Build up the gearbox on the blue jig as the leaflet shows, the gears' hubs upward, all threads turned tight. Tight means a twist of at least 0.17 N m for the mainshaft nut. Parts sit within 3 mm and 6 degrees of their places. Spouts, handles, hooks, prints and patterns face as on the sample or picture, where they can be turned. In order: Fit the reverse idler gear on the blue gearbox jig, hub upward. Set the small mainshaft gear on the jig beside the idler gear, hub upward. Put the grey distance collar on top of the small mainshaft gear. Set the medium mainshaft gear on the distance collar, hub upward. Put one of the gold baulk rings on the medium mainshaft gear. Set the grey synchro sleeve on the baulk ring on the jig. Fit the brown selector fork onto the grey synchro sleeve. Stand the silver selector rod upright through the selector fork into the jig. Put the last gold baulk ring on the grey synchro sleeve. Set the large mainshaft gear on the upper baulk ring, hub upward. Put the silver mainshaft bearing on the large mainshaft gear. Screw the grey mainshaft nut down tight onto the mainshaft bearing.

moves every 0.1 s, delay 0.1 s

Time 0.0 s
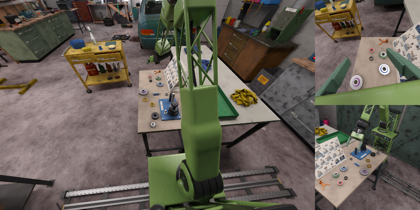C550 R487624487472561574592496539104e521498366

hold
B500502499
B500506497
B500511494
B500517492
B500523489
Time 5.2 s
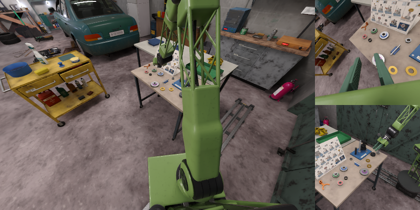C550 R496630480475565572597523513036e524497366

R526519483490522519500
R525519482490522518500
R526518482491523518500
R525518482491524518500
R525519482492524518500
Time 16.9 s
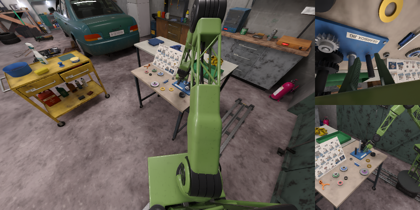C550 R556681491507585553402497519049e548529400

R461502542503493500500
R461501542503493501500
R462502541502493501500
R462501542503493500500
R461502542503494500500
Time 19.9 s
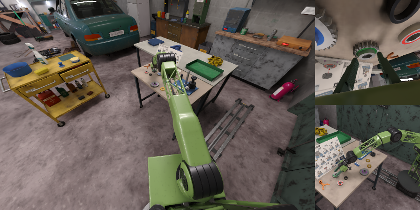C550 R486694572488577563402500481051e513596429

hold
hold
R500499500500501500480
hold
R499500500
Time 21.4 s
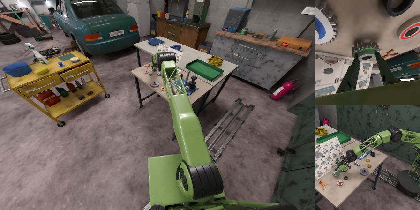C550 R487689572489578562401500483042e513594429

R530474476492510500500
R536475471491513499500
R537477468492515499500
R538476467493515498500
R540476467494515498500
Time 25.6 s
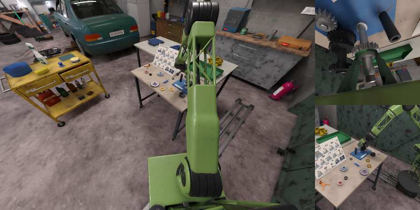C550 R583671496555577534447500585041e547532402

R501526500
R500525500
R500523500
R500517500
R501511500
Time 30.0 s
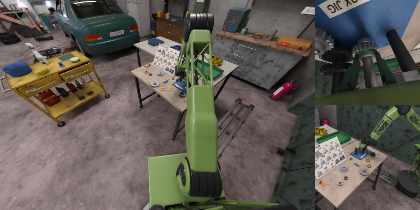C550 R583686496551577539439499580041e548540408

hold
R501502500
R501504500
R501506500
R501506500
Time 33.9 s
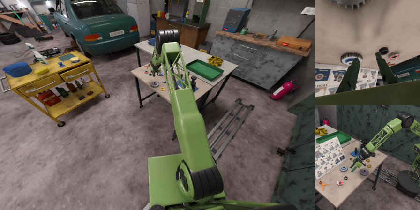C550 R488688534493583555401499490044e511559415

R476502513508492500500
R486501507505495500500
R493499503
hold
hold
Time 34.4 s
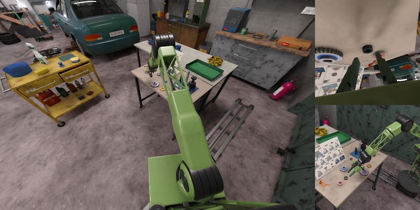C550 R476689541485577562403500477044e506564417

hold
R499504503
R498509506
R497515511
R496518514501499500500
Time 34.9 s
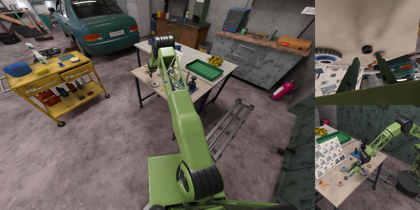C550 R475691543485577562403500477044e506568419

R496517514
R498515512
R499509509
R499507505
R499503502
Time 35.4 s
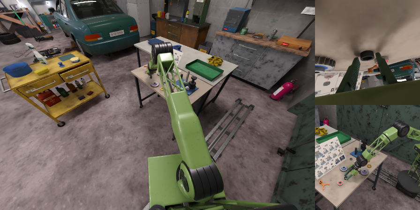C550 R474699549485576563403500476044e505577422

hold
R500500500500500500479
R500500500
hold
hold
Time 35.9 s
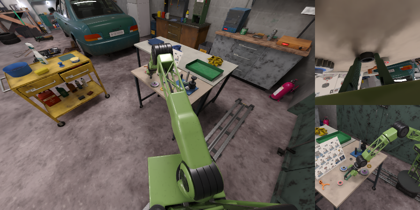C550 R474699549485576563403500476035e505578422

hold
hold
hold
hold
R500494500
R501487500
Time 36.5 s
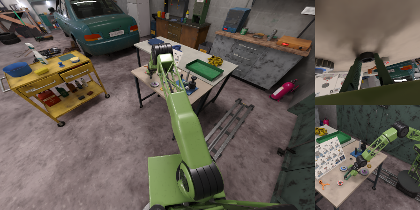C550 R474699549485576563403500476034e505578422

R505477497499501501500
R512473493498503502500
R525474487498505503500
R536477482498507505500
R543478479498509506500
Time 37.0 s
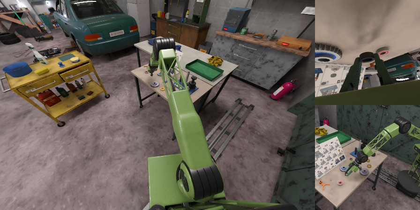C550 R480688546485577562402497480034e509567419

R545478478498510505500
R543480479499510504500
R541481481501510503500
R539482482501509502500
R539484481501509501500
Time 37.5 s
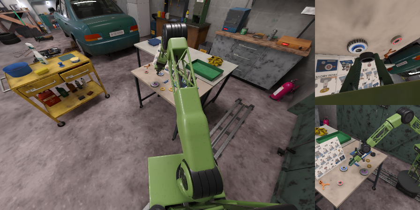C550 R502677535490577564401488498034e521549412

R539483482501510501500
R542481480501512500500
R547479478501514499500
R552478475501516498500
R556476473501516498500
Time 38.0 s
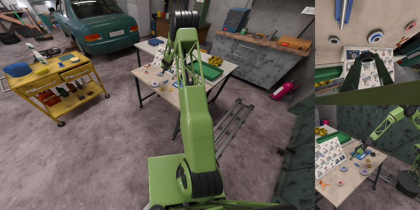C550 R523667526500575567402486516034e530536405

R553477475501515498500
R549480476500515497500
R550480475499516497500
R550481475498517497500
R551486475497517497500
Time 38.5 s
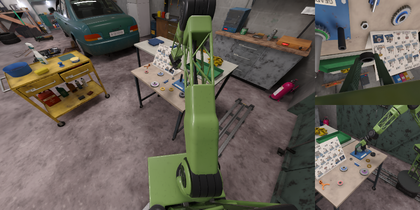C550 R552655512523573564410490543034e540522395

R551490474496517497500
R548495474496516497500
R542499478495515497500
R530501485496511498500
R518501491497506499500
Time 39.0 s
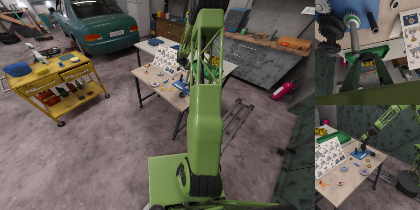C550 R579650498545576547428499570034e548517390

R509501496499503500500
hold
hold
hold
hold
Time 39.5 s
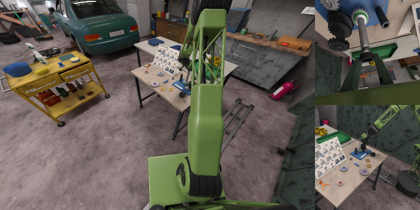C550 R582651496546577544431500572034e549517390

hold
R499503500
R499507500500500499500
R499511500
R500512500
R501512500
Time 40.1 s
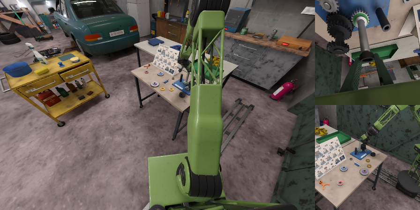C550 R582655496547576544431501572034e549519392

R500514500
R500519500
R500524500
R500526500
R500527500
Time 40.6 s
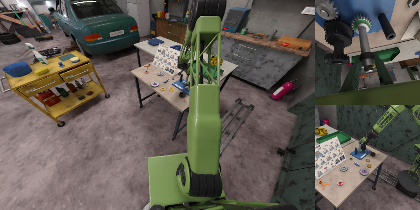C550 R582664496547576544431500572034e549524396

R500527500
R500528500
R500528500
R500526500
R500522500
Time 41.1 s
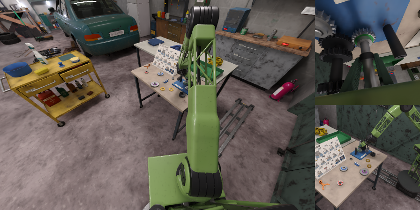C550 R582680496547576544431501572034e550535405

R500517500
R500512500
R500508500
R500503500
hold
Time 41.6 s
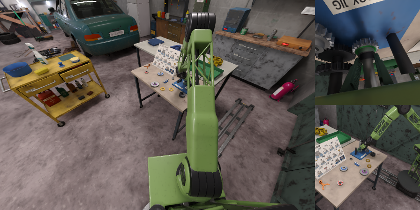C550 R582686496547576544431500572034e550539408

hold
R500500500
hold
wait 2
R500500500500500500510
R500500500500500500507
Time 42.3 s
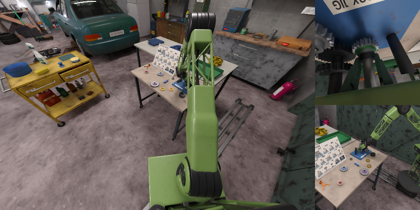C550 R582686496547576544431500572034e550539408

hold
hold
R499499499
R497495497
R492490494
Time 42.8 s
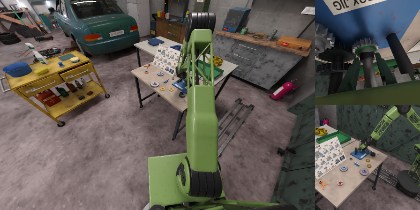C550 R582686496547576544431501572042e550539407

R485483491500499500500
R477481492500496501510
R470485498501492501500
R463491507502488502500
R455497513501484503500
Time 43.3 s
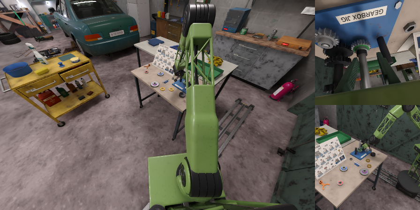C550 R568677494541576551423498564052e543531402

R451498517501482504500
R449499522501481504500
R451501526501481504500
R453503529501482504500
R456505533500482504500
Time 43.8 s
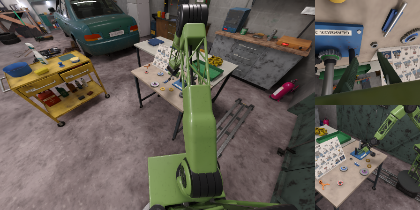C550 R544677505519577561408492538052e536531402

R460506536499482503500
R465506537499484502500
R471506534499487501500
R475506531499489500500
R478505528499490499500
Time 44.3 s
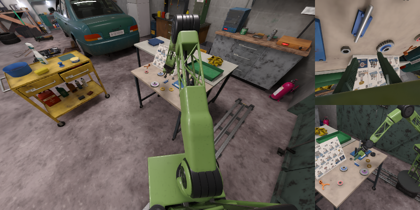C550 R524681524498579561401490509052e532543410

R480504526499491499500
R482503524499493498500
R483503523499493497500
R481504525499493496500
R479505528500493495500
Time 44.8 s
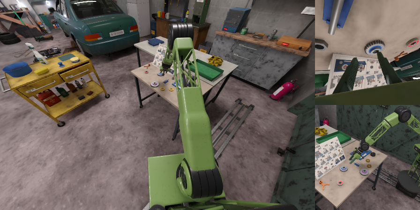C550 R515683535492581559400494496052e529551414

R481505524500493495500
R488504516501495496500
R495500509501498498500
hold
R500500501
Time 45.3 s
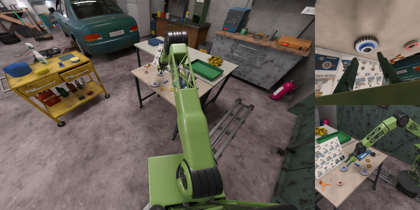C550 R508685545493581558401500488052e524561418

R500500500
hold
R500503501
R499506504
R499512508
R498516512
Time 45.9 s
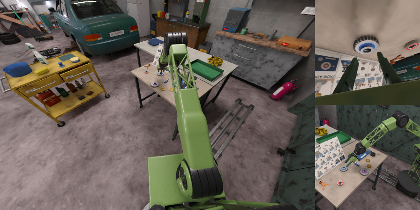C550 R508686545493581558401500488052e524562419

R498518513
R498517511
R499511509
R500508506
R500505503
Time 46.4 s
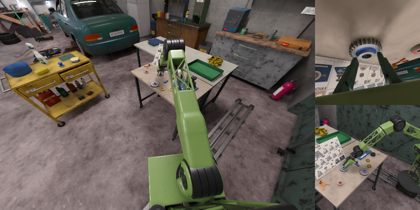C550 R507695552493581558401500488052e523573424

hold
hold
R500500500500500500479
hold
hold
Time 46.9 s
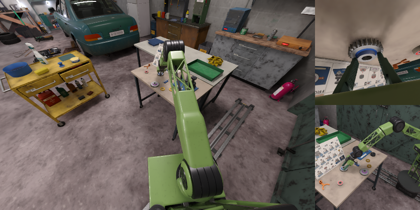C550 R507696552493581558401500488045e523574424

hold
hold
hold
hold
hold
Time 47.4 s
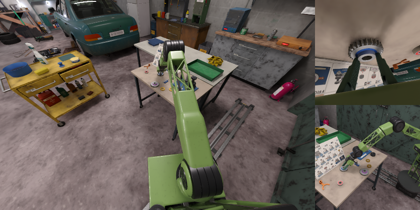C550 R507696552493581558401500488043e523574424

R500494500
R500488500
R503476498500501500500
R509469493499502500500
R519466484496505500500
R528470477494508499500
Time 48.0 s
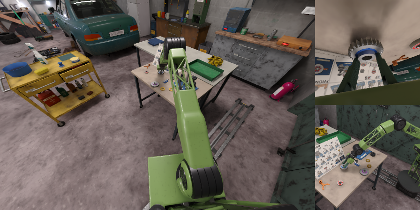C550 R510686550494582557401500490043e525564420

R534471474494510498500
R536472472495511497500
R537472472496511497500
R537471472497511497500
R538471472499512497500
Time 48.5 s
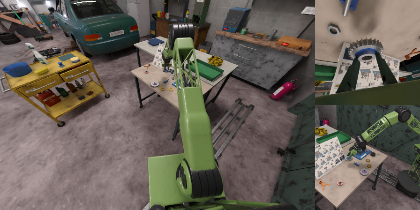C550 R529672536508587549400504509043e532546411

R537470472500512497500
R536470472501511498500
R537470473502511498500
R537470473503511498500
R536471473504510499500
